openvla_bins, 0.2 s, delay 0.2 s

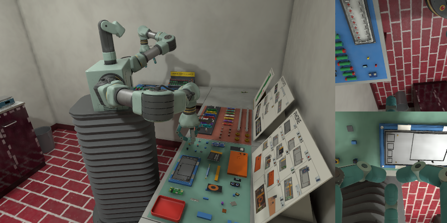R 103 138 961, 6 91 42, -75 32 -58, 16, tips 0 -16 133, 14 8 132, -14 8 132. L -170 -383 1646, 6 91 42, 4 41 -91, 142, tips 0 82 147, 71 -41 147, -71 -41 147. Base. Camera 1450, -6 -91 -42

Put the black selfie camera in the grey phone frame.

128 132 146 128 130 129 28 128 128 128 128 128 128 128 128 128 128 128 128 128 128 128 255 128 128 128 128 128 128 128 128 128 128 128 128
